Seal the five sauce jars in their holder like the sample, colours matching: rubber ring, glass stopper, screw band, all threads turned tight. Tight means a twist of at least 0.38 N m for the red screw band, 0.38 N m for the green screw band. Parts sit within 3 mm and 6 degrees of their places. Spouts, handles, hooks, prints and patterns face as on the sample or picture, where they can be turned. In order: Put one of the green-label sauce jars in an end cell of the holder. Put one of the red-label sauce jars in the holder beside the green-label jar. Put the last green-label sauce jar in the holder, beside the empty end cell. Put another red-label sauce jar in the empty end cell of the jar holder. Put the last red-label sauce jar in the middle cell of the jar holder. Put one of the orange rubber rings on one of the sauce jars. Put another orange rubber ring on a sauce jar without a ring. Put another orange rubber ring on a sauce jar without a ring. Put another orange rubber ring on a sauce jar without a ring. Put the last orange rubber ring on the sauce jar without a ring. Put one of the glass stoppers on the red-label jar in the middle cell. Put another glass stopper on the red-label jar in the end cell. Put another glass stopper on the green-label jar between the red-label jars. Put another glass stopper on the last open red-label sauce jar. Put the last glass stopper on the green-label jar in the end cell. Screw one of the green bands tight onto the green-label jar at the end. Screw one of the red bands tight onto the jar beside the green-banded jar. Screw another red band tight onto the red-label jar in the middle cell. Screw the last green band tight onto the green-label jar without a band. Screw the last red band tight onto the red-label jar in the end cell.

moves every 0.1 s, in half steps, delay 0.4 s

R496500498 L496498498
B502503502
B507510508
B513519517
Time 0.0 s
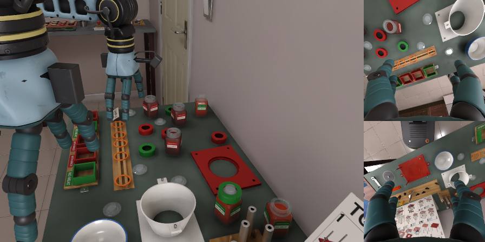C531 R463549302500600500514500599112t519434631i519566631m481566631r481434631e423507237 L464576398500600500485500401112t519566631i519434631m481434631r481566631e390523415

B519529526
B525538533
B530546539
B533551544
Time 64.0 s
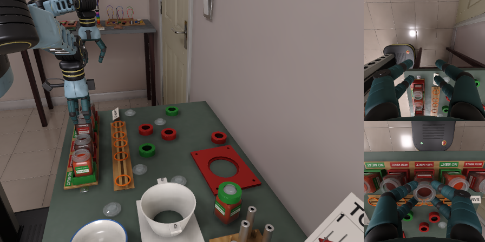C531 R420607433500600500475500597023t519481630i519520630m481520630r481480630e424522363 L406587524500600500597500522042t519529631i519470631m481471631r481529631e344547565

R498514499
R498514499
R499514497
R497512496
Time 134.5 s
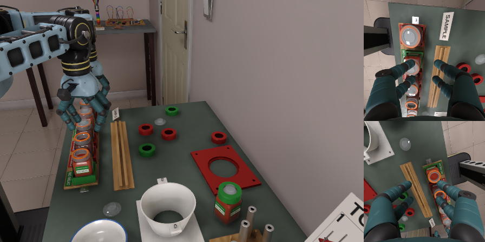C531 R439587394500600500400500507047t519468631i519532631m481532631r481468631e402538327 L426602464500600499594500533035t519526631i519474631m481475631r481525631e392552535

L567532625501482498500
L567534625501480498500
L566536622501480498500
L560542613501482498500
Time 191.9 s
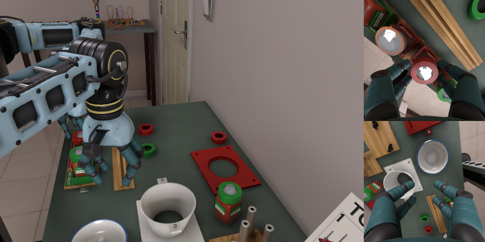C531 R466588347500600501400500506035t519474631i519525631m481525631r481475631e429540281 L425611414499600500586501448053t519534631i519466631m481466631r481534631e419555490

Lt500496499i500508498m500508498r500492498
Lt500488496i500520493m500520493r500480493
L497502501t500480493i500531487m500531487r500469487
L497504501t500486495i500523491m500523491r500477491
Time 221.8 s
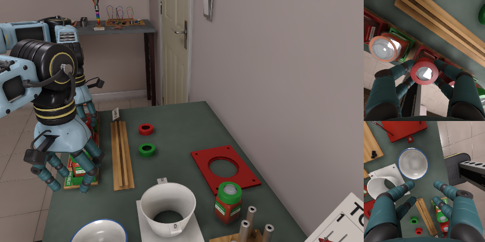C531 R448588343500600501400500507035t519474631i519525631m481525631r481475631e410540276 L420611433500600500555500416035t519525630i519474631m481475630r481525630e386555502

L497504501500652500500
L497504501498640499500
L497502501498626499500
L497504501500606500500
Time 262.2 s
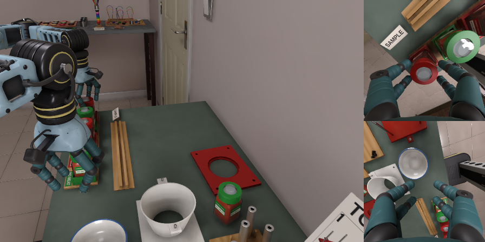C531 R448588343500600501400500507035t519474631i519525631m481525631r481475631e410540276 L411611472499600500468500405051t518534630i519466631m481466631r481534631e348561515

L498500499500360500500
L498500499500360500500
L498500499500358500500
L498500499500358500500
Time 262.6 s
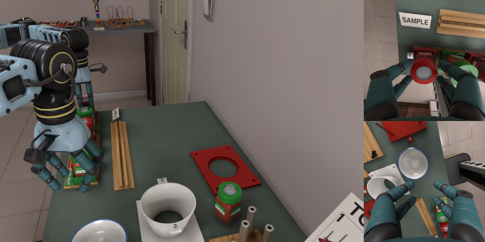C531 R448588343500600500400500507035t519474631i519525631m481525631r481475631e410540276 L411611472500600500550500414051t518534630i519466631m481466631r481534631e348560515

L498498499500358500500
L498498499500366500500
L498500499500400500500
L498500499
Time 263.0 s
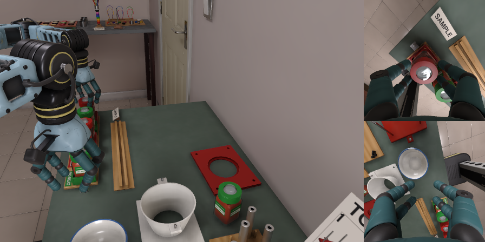C531 R448588343500600500400500507035t519474631i519525631m481525631r481475631e410540276 L411611472500600500593500462051t518534630i519466631m481466631r481534631e348561515

hold
hold
hold
hold
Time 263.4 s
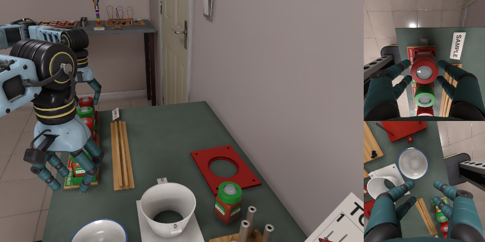C531 R448588343500600500400500507035t519474631i519525631m481525631r481475631e410540276 L411611472500600500596500529051t518534630i519466631m481466631r481534631e347561515

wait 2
Lt500490500i500510500m500510500r500489500
Lt500488500i500512500m500512500r500488500
Lt500492500i500508500m500508500r500492500
Lt500497499i500507498m500506498r500495498
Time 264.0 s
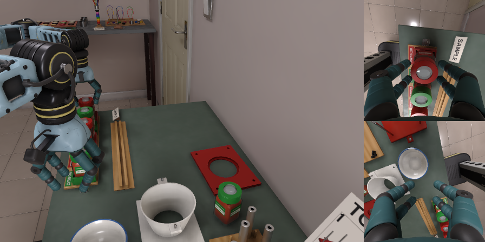C531 R448588343500600500400500507035t519474631i519525631m481525631r481475631e410540276 L411611472500600500594500533051t518534630i519466631m481466631r481534631e348561515

Lt500490497i500518495m500516495r500485496
L498502499t500486496i500523493m500521493r500480494
L498502499r500481494
L498504499i500521493m500519494r500482494
hold
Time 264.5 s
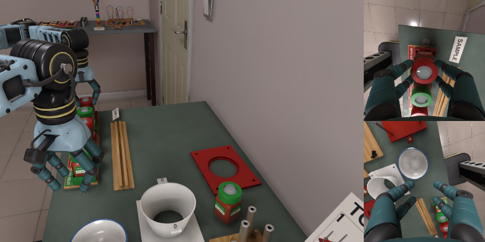C531 R448588343500600500400500507035t519474631i519525631m481525631r481475631e410540276 L411611472500600500595500533038t518527630i519473631m481474630r481525631e348561515

Lt500486496i500523493m500520494r500481494
Lt500484495i500526491m500523492r500478492
Lt500481494i500529489m500526490r500475490
L497504501500518500500i500530488m500527489r500473489
L497504501500554500500
L497502501500592500500
L497502501500618500500
L499504502500630500500
L500504500500634500500
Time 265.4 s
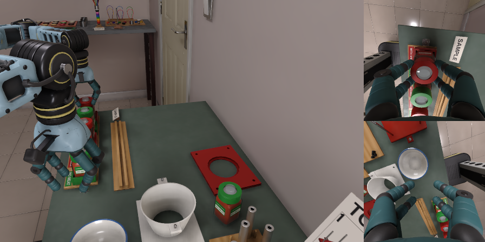C531 R448588343500600501400500507035t519474631i519525631m481525631r481475631e410540276 L411611472500600500596500529037t519526630i519473630m481475630r481524630e348561515

L500502500500636500500
L500502500500636500500
L500502500500636500500t499479493i500533487m500531487r500470488
L498502499500636500500
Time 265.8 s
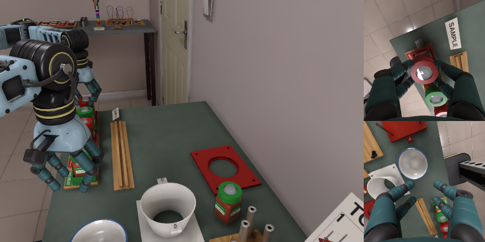C531 R448588343500600501400500507035t519474631i519525631m481525631r481475631e410540276 L410611472500600500596500471037t519526630i519473630m481475630r481524630e348561515

L498504499500636500500
L498502499498638499500
L501502498497634501500
L501502498499624502500
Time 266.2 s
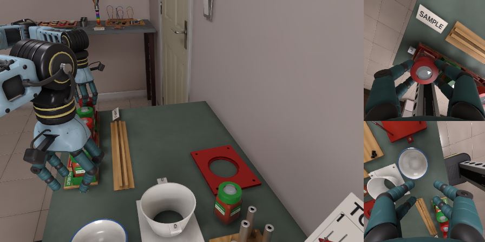C531 R448588343500600500400500507035t519474631i519525631m481525631r481475631e410540276 L410611472500600501553501415037t519526630i519473631m481475630r481524630e348561515

L499504497500612500500
L499502497500598500500
L499502497500582500500
L499502497499568502500
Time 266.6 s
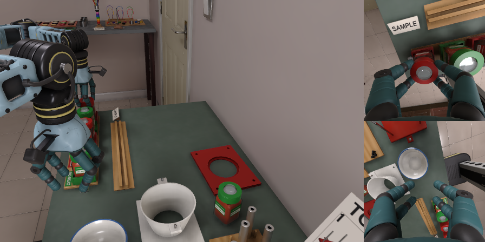C531 R448588343500600500400500507035t519474631i519525631m481525631r481475631e410540276 L410611473500600500485500401037t519526630i519473631m481475630r481524630e348561515

L499504497499558502500
L500504496498552499500
L500502496498550499500
L500502496498548499500
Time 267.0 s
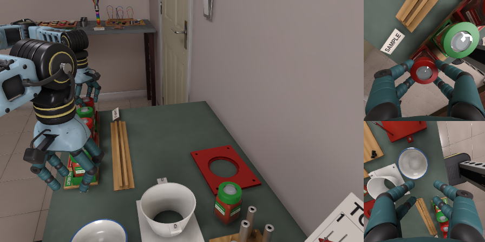C531 R448588343500600500400500507035t519474631i519525631m481525631r481475631e410540276 L410611473500600501439501421037t519526630i519473631m481475630r481524630e348561515

L500502496499548502500
L500504496499548502500
L500504496500544500500
L500502496500536500500
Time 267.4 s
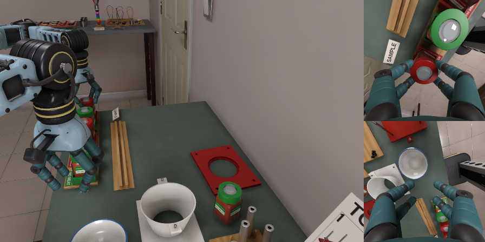C531 R448588343500600500400500507035t519474631i519525631m481525631r481475631e410540276 L410611473500600500420500440036t519526630i519473631m481475630r481524630e347561515

L500502496500528500500
L499498497500496500500
hold
hold
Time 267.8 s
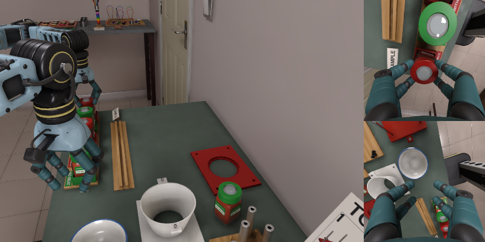C531 R448588343500600500400500507035t519474631i519525631m481525631r481475631e410540276 L410612473500600500409500460036t519526630i519474631m481475630r481524630e347561515

hold
L498500499
hold
Lr500470487
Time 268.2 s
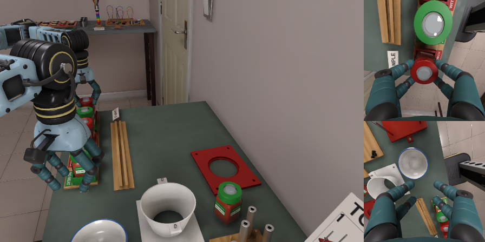C531 R448588343500600500400500507035t519474631i519525631m481525631r481475631e410540276 L410611473500600501408500460036t519526630i519474631m481475630r481524630e348561515

Lt499483495i500527490m500526490r500475490
L499498497t499498500i500509498m500507498r500493498
L499484497498500499500t499513501i500489501m500487501r500514501
L499466497t499517501i500483501m500481501r500519501
L500434500498496499500t500518500i500480500m500479500r500521500
L500404500500492500500t500509500i500488500m500488500r500512500
L505388503500486500500t500502500i500496500m500496500r500504500
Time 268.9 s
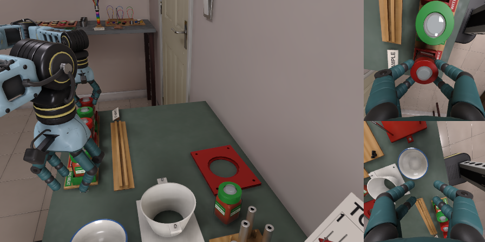C531 R448588343500600500400500507035t519474631i519525631m481525631r481475631e410540276 L410611473500600501409500460038t519527630i519473631m481475630r481525630e347561515

L512390504500484500500
L518412504i500501500r500499500
L524444505502492501500
L522470504
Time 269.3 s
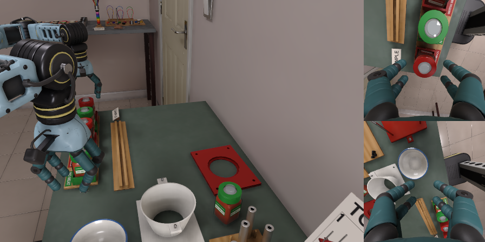C531 R448588343500600500400500507035t519474631i519525631m481525631r481475631e410540276 L411603473500600500409500458073t518545631i519456631m481456631r481544631e348560515

hold
hold
L500498500500500500500
hold
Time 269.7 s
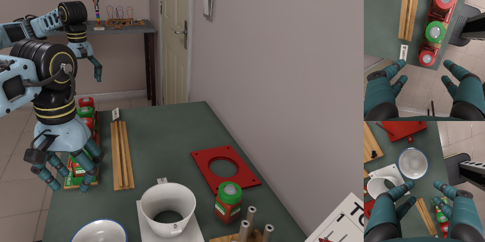C531 R448588343500600500400500507035t519474631i519525631m481525631r481475631e410540276 L414588473500600500412500452072t518544631i519456632m481456631r481544631e355559515

hold
hold
hold
hold
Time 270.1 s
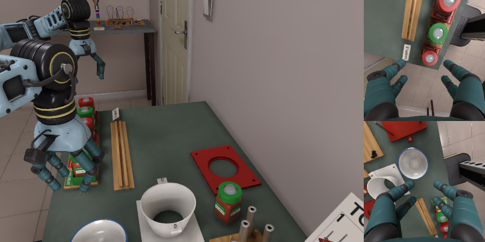C531 R448588343500600500400500507035t519474631i519525631m481525631r481475631e410540276 L415587474500600500413500451072t518544631i519456631m481456631r481544631e357559514

hold
hold
hold
hold
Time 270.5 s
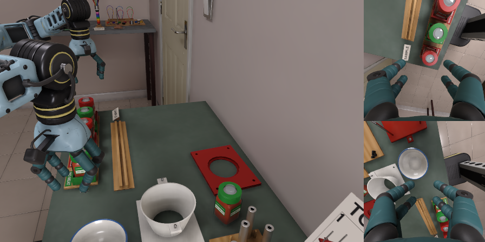C531 R448588343500600501400500507035t519474631i519525631m481525631r481475631e410540276 L415587474500600500413500452072t518544631i519456631m481456631r481544631e357560514

hold
hold
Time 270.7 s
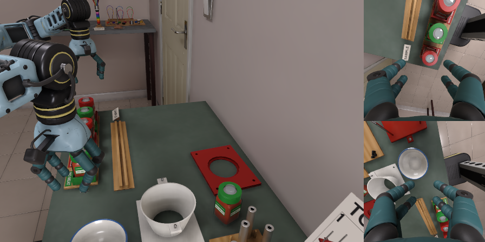C531 R448588343500600500400500507035t519474631i519525631m481525631r481475631e410540276 L415587474500600500413500452072t518544631i519456631m481456631r481544631e357560514

hold
hold
hold
hold
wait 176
done
